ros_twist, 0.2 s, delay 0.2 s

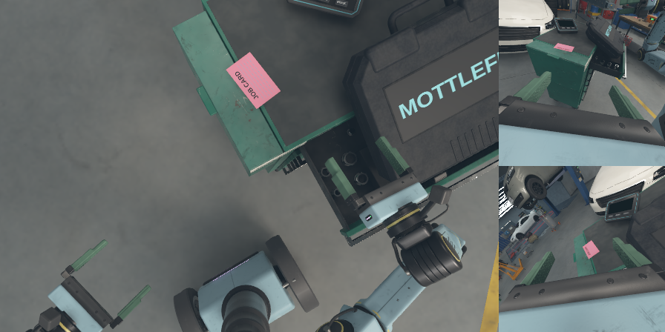R 350 -445 1263, 96 -2 -27, -12 -93 -35, 110. L 388 41 1193, 24 -90 -35, -97 -23 -7, 110. Camera 384 -237 1951, 7 -4 -100, -51 -86 0

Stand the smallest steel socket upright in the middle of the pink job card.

right_twist: {linear: {x: 0.074, y: -0.009, z: -0.118}, angular: {x: -0.05, y: 0.12, z: -0.27}}
right_gripper: {position: 0.099}
left_twist: {linear: {x: 0.000, y: 0.000, z: 0.000}, angular: {x: 0.00, y: 0.00, z: 0.00}}
left_gripper: {position: 0.110}
